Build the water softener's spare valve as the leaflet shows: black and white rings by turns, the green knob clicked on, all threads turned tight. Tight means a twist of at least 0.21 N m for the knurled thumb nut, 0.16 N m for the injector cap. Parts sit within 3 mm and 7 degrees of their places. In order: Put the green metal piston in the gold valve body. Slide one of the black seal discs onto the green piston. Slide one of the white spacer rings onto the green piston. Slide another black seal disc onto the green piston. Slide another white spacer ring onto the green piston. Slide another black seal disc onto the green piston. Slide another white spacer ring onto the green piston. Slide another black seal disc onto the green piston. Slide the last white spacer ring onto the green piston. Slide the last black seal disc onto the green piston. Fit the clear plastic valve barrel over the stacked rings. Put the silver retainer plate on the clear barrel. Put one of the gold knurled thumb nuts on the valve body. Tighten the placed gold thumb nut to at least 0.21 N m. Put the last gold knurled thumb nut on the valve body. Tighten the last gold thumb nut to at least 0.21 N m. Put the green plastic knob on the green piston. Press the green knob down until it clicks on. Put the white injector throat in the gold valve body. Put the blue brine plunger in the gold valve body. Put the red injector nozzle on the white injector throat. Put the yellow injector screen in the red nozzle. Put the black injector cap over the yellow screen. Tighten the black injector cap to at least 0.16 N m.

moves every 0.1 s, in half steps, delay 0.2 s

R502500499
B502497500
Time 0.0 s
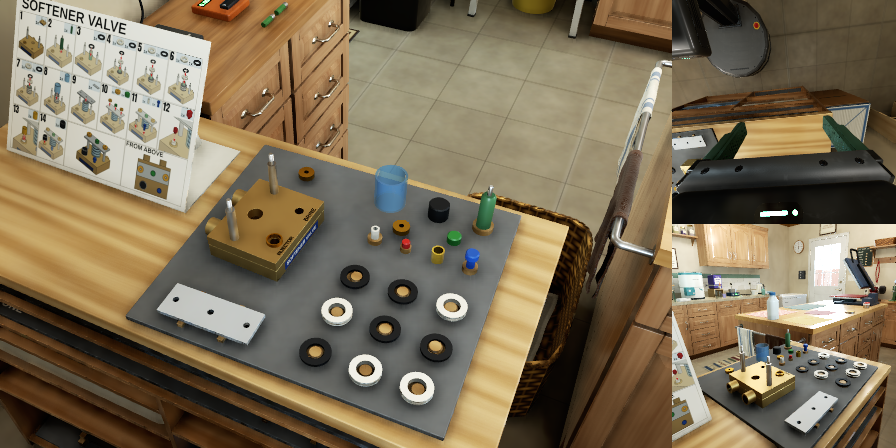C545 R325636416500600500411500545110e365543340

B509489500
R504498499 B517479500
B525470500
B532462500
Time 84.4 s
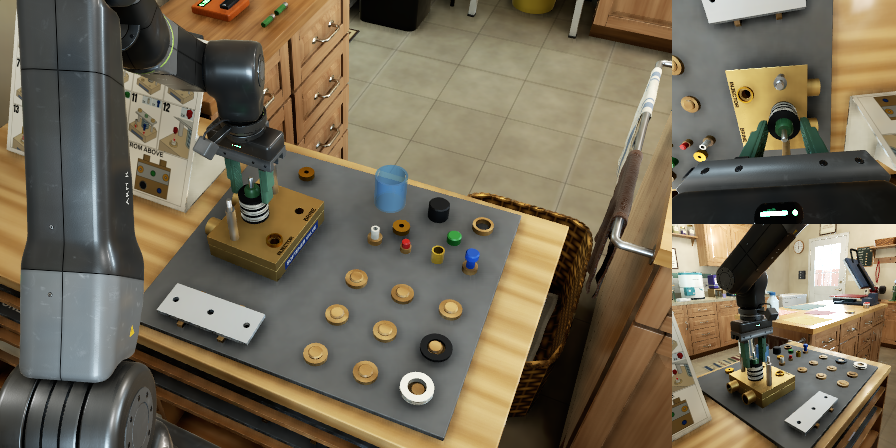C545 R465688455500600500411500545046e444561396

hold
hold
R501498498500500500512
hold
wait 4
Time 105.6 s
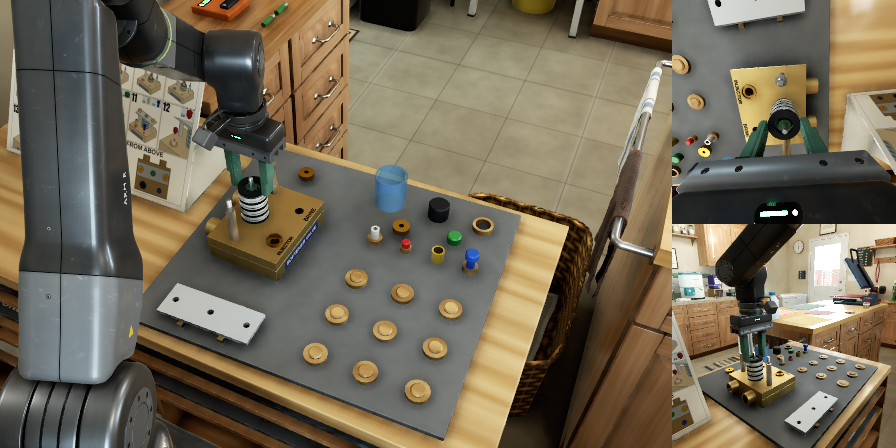C545 R466684455500600500411500545046e444559394

hold
hold
hold
R501498498500500500522
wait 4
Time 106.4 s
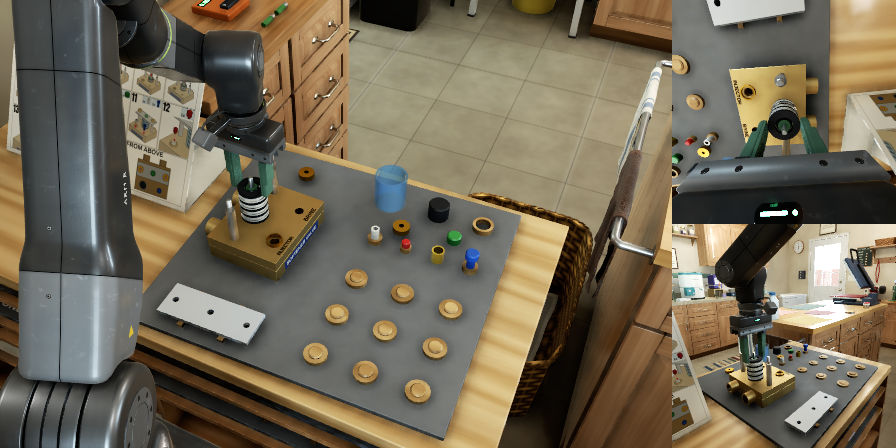C545 R466684455500600500411500545063e444559394

hold
R503490497
R508472500
R525456506
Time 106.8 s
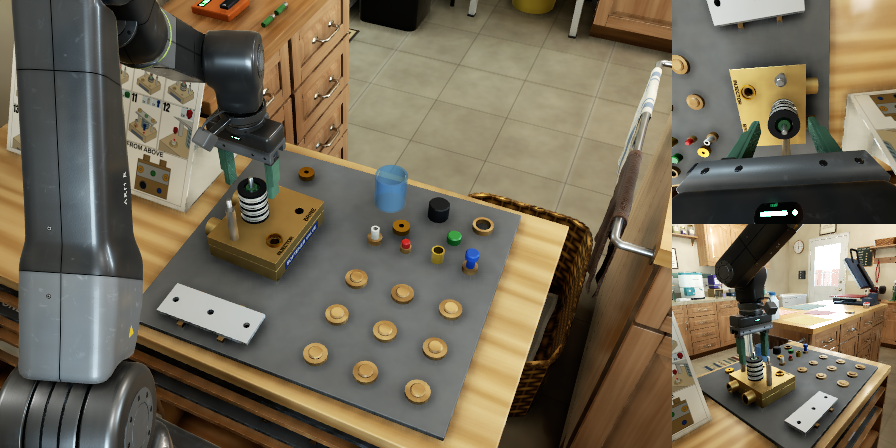C545 R466683455500600499411500545068e444559394

R552448516
R573454522
R586470528
R591486530
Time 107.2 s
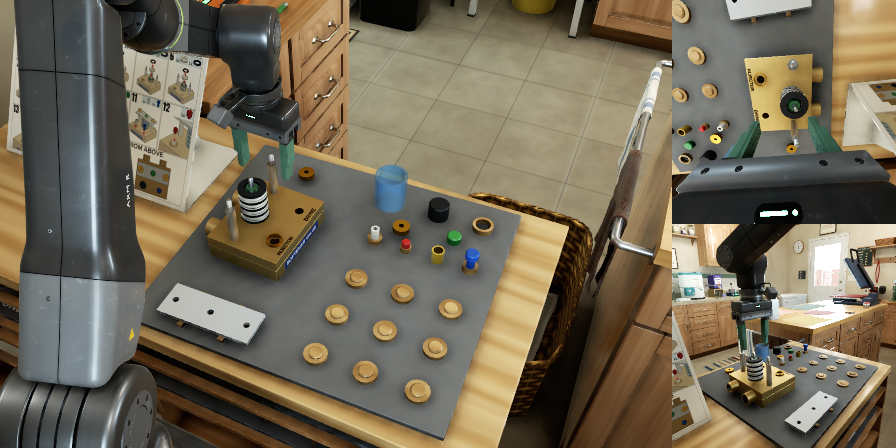C545 R478673459500600500411500545068e448558391

R593496530
R594504528
R594512528
R589522529
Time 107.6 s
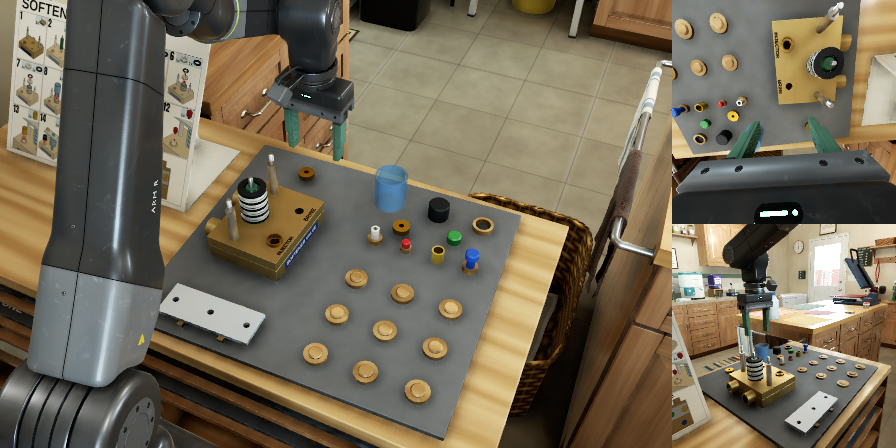C545 R497672465500600499411500545068e459564397

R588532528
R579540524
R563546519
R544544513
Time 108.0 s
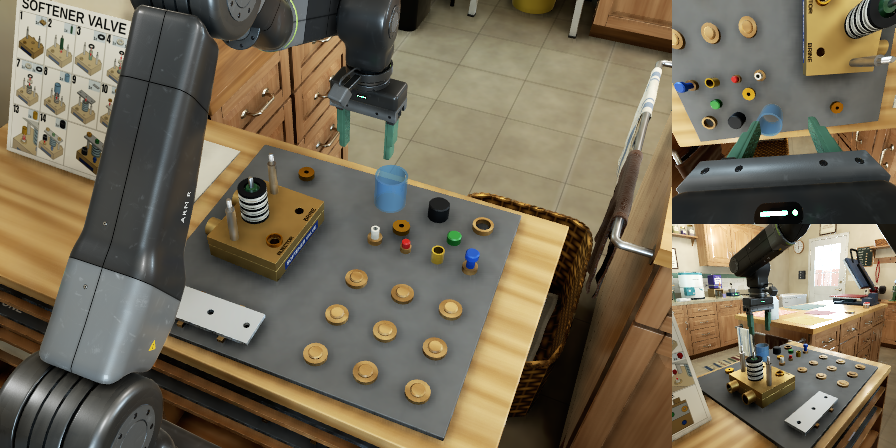C545 R518681472499600499411500545068e470575406

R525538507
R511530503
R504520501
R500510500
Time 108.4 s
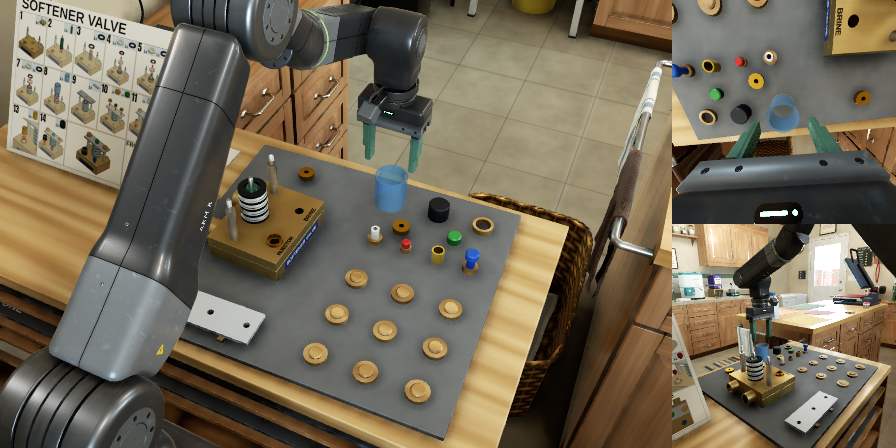C545 R523689474500600499411500545068e475583410

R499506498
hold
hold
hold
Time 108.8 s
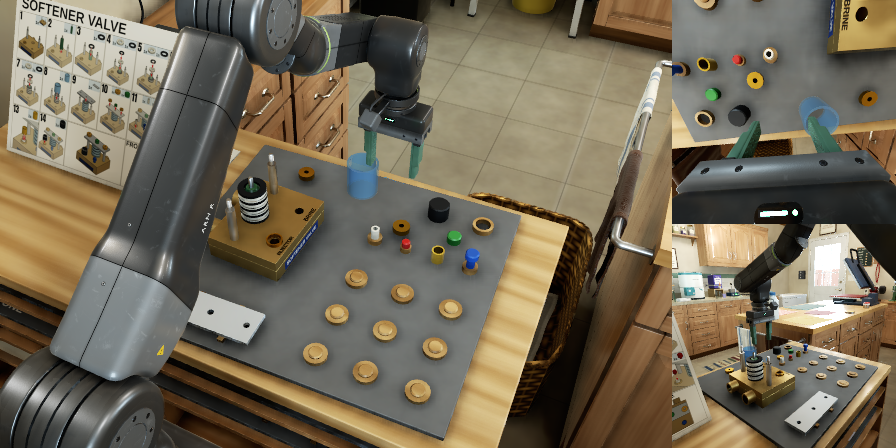C545 R523690474500600500411500545068e475583411

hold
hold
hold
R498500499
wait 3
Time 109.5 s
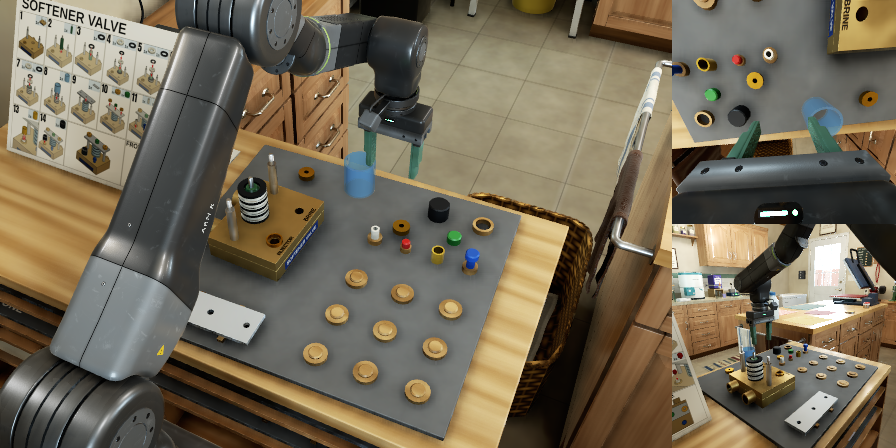C545 R523691474500600500411500545068e475584411

R488484505
R475474515
R456478529
R447492536
R453504532
